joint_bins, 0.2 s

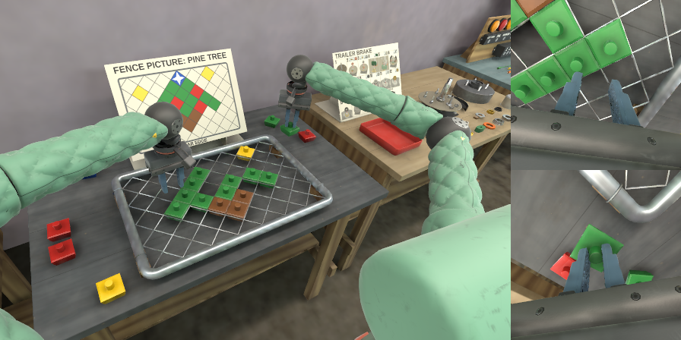R joints 94 70 -82 98 92 -101 77, 748 -548 102, 0 0 -100, 75 66 0, 18. L joints 111 24 -104 101 -72 82 -114, 731 -41 100, 0 1 -100, 13 99 1, 36. Torso joints 472. Base. Camera 143 245 710, 53 -55 -65, -68 -73 7

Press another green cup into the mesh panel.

131 120 130 134 132 125 125 1 131 139 122 127 129 128 135 84 128 128 128 128
